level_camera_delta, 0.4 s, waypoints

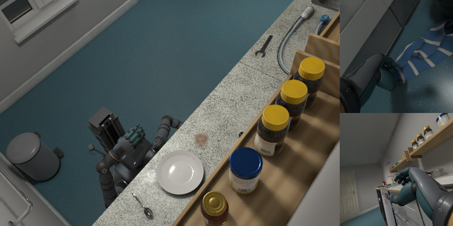R -319 1142 718, 45 13 88, 67 -70 -24, 45, tips 15 17 124, 21 77 125, 4 77 125, -13 77 122, -27 80 109. L -36 2085 985, 0 100 -1, -27 1 96, 28, tips 15 -26 124, 21 -69 125, 4 -69 125, -13 -70 122, -28 -72 109. Camera 2136, -11 82 56, 99 14 0

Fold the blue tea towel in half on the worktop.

R500500500500500500501t500500500i500500500m500500500r500500500l500500500 L506523488500501500501t500502501i500501500m500501500r500500500l500499500
